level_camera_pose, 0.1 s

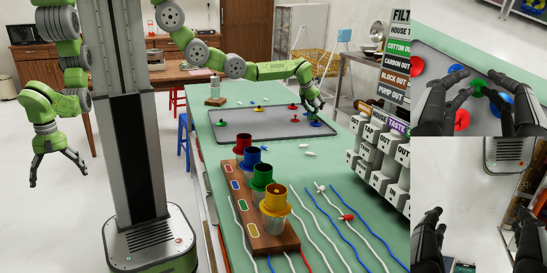R -476 485 798, 0 100 0, 92 0 40, 126, tips 18 -74 147, 18 74 147, -18 74 147, -18 -74 147. L 517 519 1391, 42 87 27, 53 0 -85, 30, tips 19 23 147, 18 -23 146, -18 -12 148, -18 11 148. Base. Camera 579, -2 42 91, 100 4 0
R381621449500600500592500540126t500500500i500500500m500500500r500500500 L629630598542587527553500415030t500500500i500500500m500500500r500500500 B500500500

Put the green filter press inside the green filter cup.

R381621450500600500592500540126 L628622595543587526552500414030m500518492r500483492
